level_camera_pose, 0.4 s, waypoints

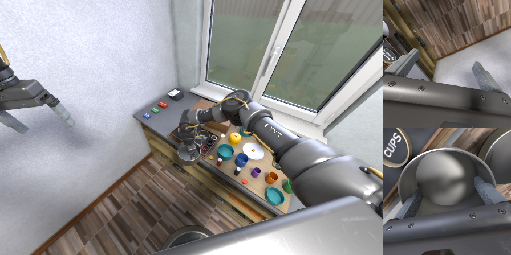R -16 690 438, 0 100 0, 37 0 -93, 104. L -414 257 257, 0 100 0, -98 0 -22, 110. Base. Camera 778, 0 72 69, 100 0 0
R496672359500600500537500407104 L397564314500600500402500478110 B500500500

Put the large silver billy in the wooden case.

R496672359500600500537500407110 B507500502
